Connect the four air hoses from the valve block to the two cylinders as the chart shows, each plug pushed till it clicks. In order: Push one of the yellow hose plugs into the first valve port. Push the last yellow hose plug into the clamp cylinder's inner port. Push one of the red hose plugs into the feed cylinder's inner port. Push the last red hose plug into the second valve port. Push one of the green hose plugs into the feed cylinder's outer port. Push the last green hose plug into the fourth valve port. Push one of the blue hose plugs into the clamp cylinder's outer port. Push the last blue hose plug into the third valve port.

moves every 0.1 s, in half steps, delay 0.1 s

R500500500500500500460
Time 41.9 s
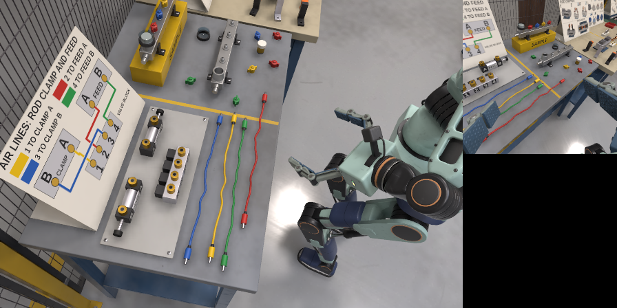C559 R565664360452552570564467569138e635583377

R491508502505500489460
R476520506516500473460
R456542510527500456460
R440566512535496443460
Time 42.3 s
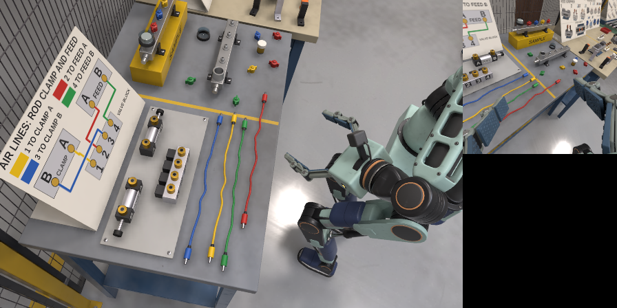C559 R562667361459552575559453566108e630585376

R430580522536494437460
R428580536532492438460
R427574552522490444460
R428566563512488451500
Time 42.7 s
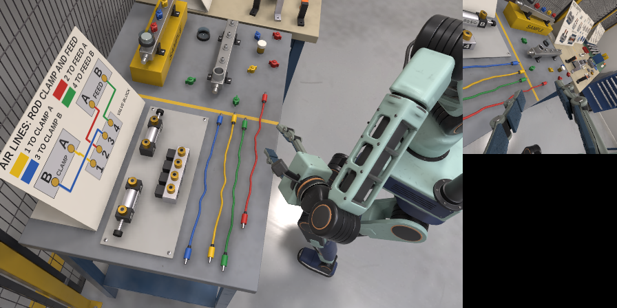C559 R546684366479547586525418551049e605601368

R431562570505488454500
R432558572503486451500
R437556570499480444500
R448550560495474436500
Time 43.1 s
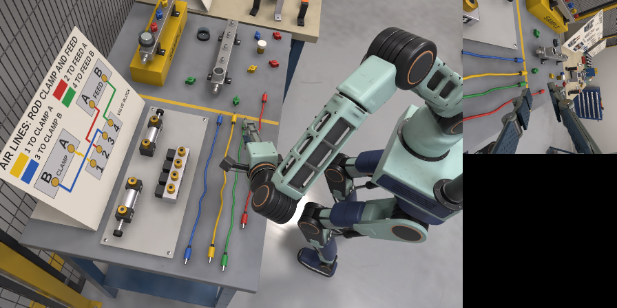C559 R531697382490548587487413547031e591614373

R462538547492470433500
R474530534488466432500
R488520521485464436500
R498514516483462435500
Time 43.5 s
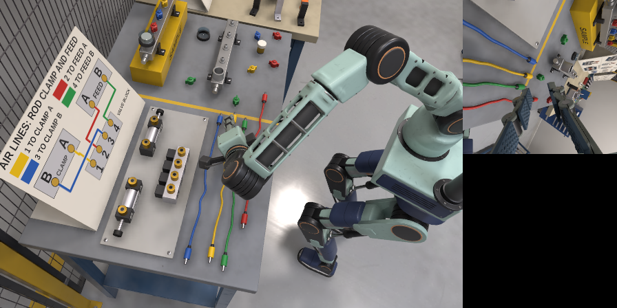C559 R524706391498557582437436543031e584621381

R499512512482462437500
R499512510480460436500
R503516513480464445500
R502522521484468454500
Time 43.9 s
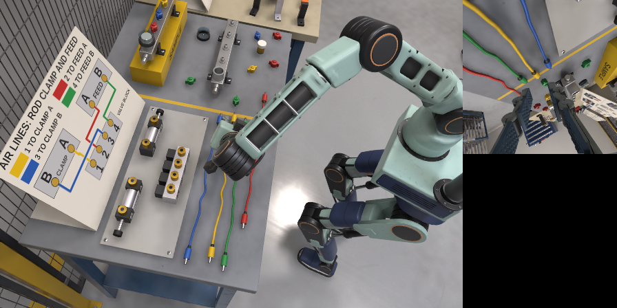C559 R524708394505567574405480525031e583621389

R503526528490478468500
R505530528496492484500
R504522522499498496500
R502510509
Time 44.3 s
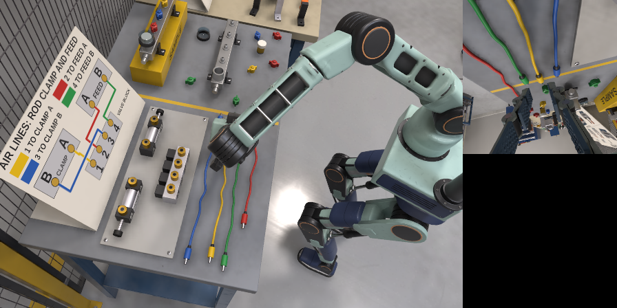C559 R524714400510571570401500513031e581624395

hold
hold
R501502504
R503520519
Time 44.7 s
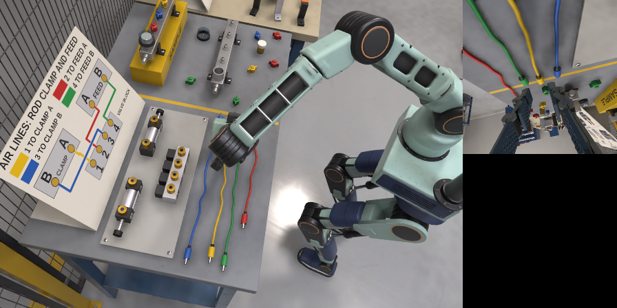C559 R524715400509571570401500513031e581624396

R502538536498498499500
R503544542
R506540539
R505534533
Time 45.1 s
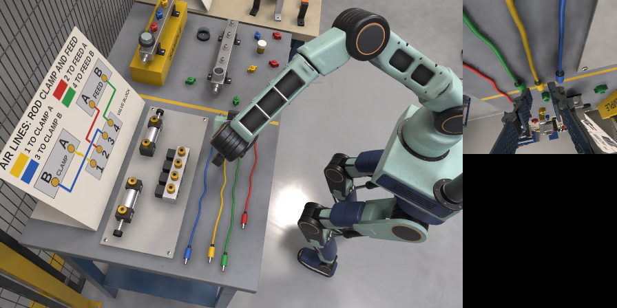C559 R525722408509571570401500512031e581625399

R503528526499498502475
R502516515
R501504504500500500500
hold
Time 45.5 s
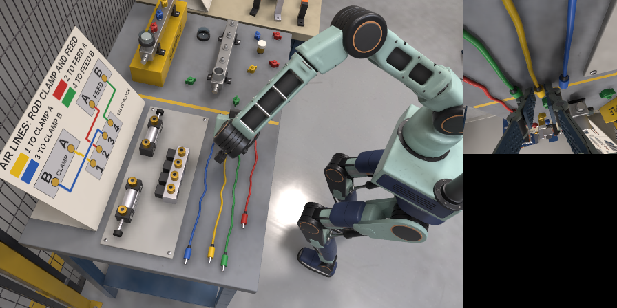C559 R526727412508571570401500511015e580626402

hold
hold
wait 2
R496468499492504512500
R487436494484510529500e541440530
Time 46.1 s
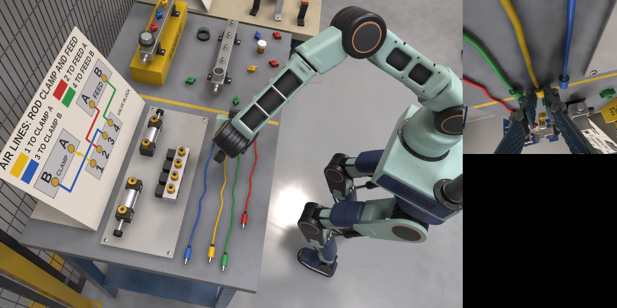C559 R526727412508571570401500512014e580627402

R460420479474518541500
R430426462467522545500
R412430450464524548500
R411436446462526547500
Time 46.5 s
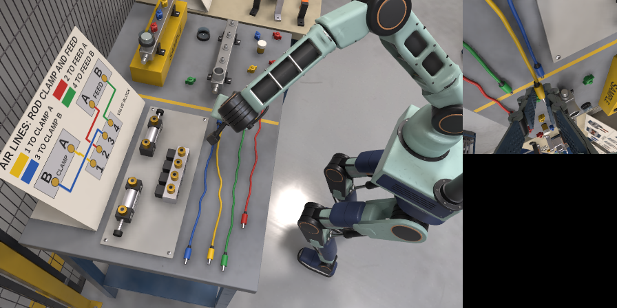C559 R517712407494583556406476526017e589615408

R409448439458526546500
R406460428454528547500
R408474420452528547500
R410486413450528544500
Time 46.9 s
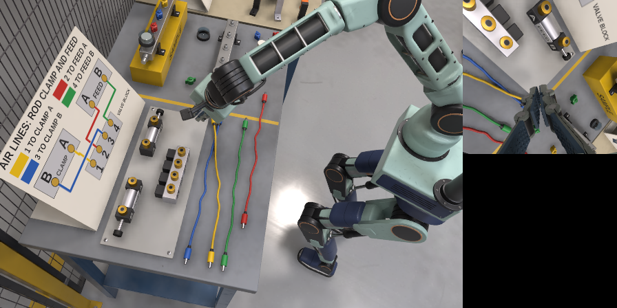C559 R497700394472591532427459554003e592612410

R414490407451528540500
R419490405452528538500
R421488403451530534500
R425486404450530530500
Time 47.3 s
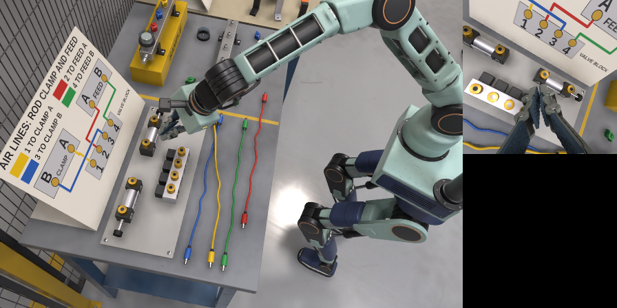C559 R478696374449586507454466582003e589614409

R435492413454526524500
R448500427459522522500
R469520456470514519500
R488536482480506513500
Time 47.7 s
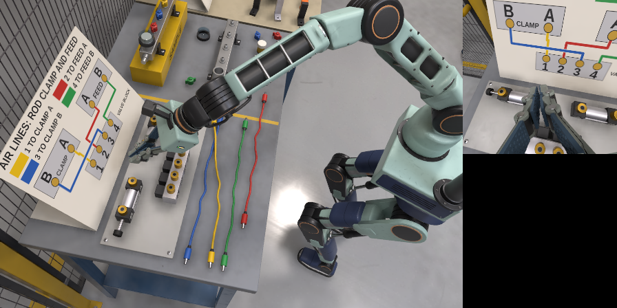C559 R464694356435575492477491597003e585619403

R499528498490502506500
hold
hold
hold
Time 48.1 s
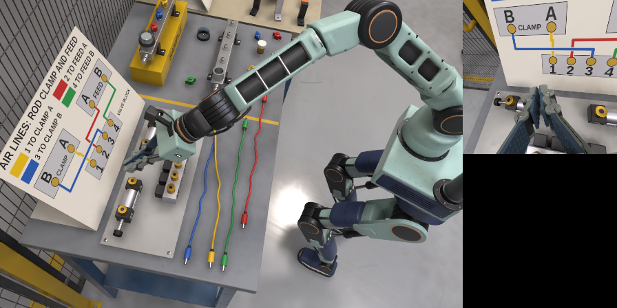C559 R463698354430570487480499598003e585619402

hold
hold
R500496479488512492529
R498490454476526483500
R495490420472540475500
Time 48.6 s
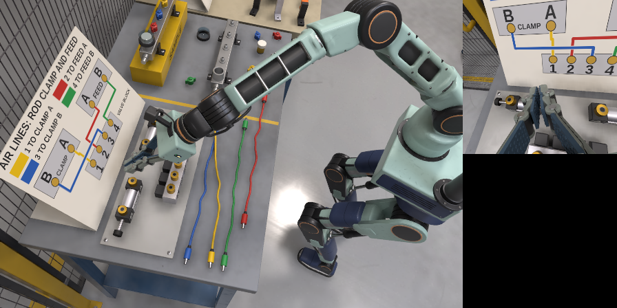C559 R463698352431571487484503599003e584620401

R496496397470550473500
R503502385466556472500
R511506393464560473500
R521510408461562477500
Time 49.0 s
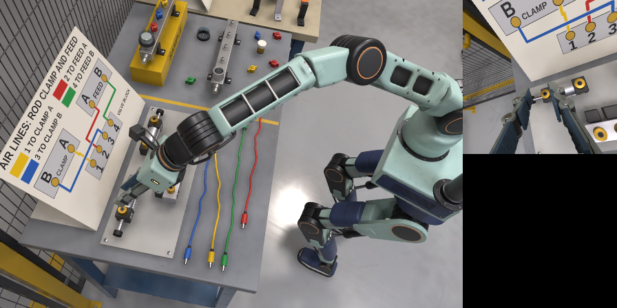C559 R462697332443582491522526594032e578632383

R531516417460564479500
R539518434462562481500
R547522443460562479500
R562522457458560474500
